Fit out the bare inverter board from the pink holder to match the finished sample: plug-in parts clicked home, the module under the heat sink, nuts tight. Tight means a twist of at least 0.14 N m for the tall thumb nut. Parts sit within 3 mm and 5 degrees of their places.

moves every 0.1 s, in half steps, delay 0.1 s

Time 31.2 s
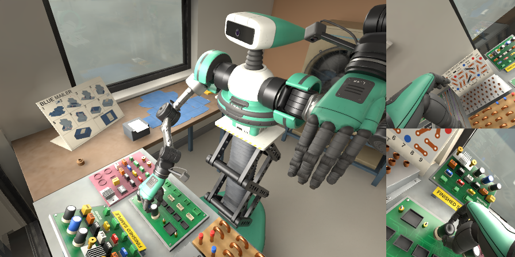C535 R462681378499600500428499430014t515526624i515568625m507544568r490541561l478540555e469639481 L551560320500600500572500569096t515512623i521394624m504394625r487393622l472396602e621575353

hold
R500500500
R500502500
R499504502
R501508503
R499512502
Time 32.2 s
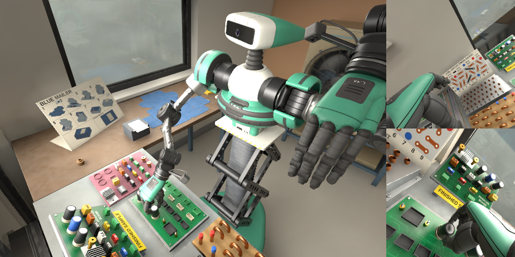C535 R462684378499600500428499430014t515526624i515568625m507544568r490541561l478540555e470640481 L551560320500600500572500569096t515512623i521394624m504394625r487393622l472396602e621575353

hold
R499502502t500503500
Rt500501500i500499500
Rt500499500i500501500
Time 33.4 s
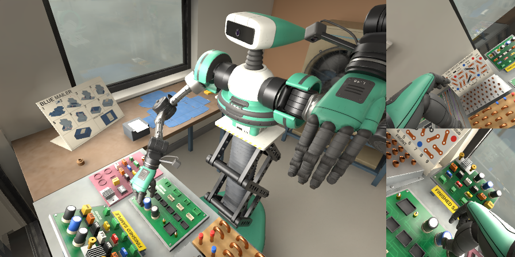C535 R454677385498600500448499415021t515521624i515572625m507543572r490541563l478540557e463636490 L551560320500600501572500569096t515512623i521394624m504394625r487393622l472396602e621575353

R452500537499460497500m500500501r500500502
R452498536499460497500r500500502l501499501e476466542
R452498537500460500500
R452498537500460500500
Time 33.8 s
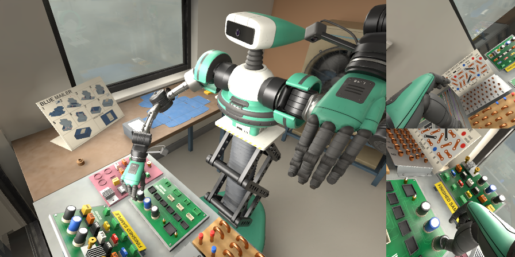C535 R445678392499600499474499403022t515521624i515573625m507543573r490541565l478540559e458630500 L551560320500600500572500569096t515512623i521394624m504394625r487393622l472396602e621575353

R454500538500460500500m499500501l500499501
R454500538500460500500
R454500538500458500500
R454500538500458500500
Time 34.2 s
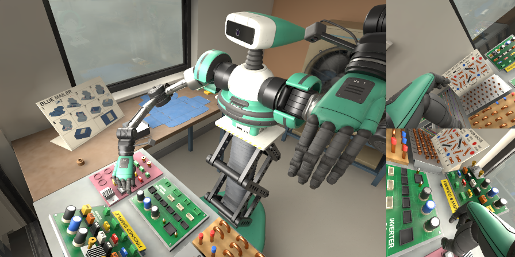C535 R435678400499600500501500400022t515521624i515573625m506543574r490541566l478539560e456625505 L551560320500600500572500569096t515512623i521394624m504394625r487393622l472396602e621575353

R452498537500460500500
R451498539500460500500
R452498537500460500500
R452500537502458501500
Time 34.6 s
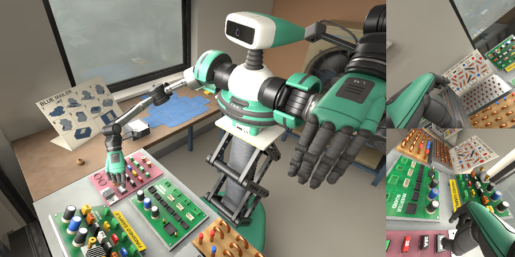C535 R426678408500600500529500404022t515521624i515573625m506543574r490541566l478539560e455623504 L551560320500600500572500569096t515512623i521394624m504394625r487393622l472396602e621575353

R452502537502458501500
R452504537502460501500
R455510534499464502500
R464524527499470502500
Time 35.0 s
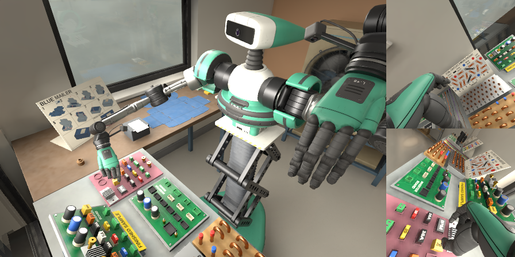C535 R416678416500600501554501416022t515521624i515573625m506543574r490541566l478539560e454621497 L551560320500600500572500569096t515512623i521394624m504394625r487393622l472396602e621575353

R473536522500478500500
R485528511502488501500
hold
hold
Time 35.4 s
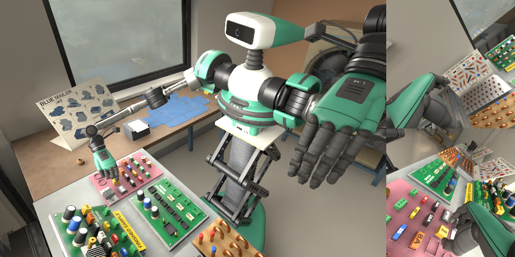C535 R411684420500600501565500424022t515521624i515573625m506543574r490541566l478539560e454620488 L551560320500600500572500569096t515512623i521394624m504394625r487393622l472396602e621575353

hold
R502512501502502501500t500503500i500497500
R503524499t500505500m500500499l501501499
R503530499502502501500t500502500i500499500m500501500l501500500
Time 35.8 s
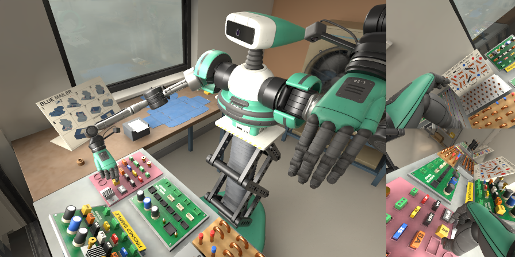C535 R412685420500600502564501424020t515523624i515572625m506543574r490541566l478539560e454620488 L551560320500600500572500569096t515512623i521394624m504394625r487393622l472396602e621575353

R501526498t500501500i500499500
R500518500t500505499i500494499m500500499r500500499l500500499
Rt500501500i500499500m500500501r500499500l500501500
Rt500505499i500496499m500500499r500500499l500500499
